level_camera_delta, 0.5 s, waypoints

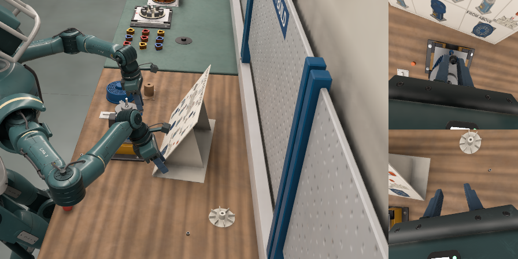R -44 1027 1261, 49 87 11, 22 0 -98, 45. L -145 1018 1594, 23 97 -1, -4 0 -100, 18. Base. Camera 1211, 3 57 82, 100 -6 0

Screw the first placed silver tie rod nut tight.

R500500500 L501502500500500526500 B500500500
